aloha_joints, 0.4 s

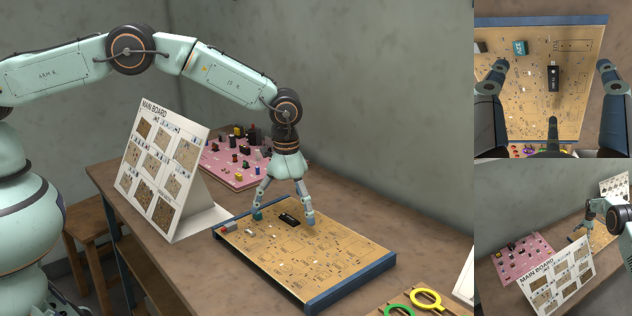R joints 32 67 52 4 58 -6, 560 -354 74, -1 2 -100, 88 -48 -2, 142, tips 0 -82 147, 71 40 147, -71 41 147. Torso joints 311. Base. Camera 8 -1124 626, 44 80 -40, 85 -52 -9
[0.557, 1.174, 0.901, 0.071, 1.013, -0.098, 1.00, 0.000, -0.082, 0.147, 0.071, 0.040, 0.147, -0.071, 0.041, 0.147, 0.311, 0.000, 0.000, 0.000]

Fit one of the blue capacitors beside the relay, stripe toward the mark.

[0.530, 1.144, 0.940, 0.070, 1.002, -0.070, 0.79, 0.000, -0.065, 0.147, 0.054, 0.031, 0.147, -0.054, 0.031, 0.147, 0.311, 0.000, 0.000, 0.000]
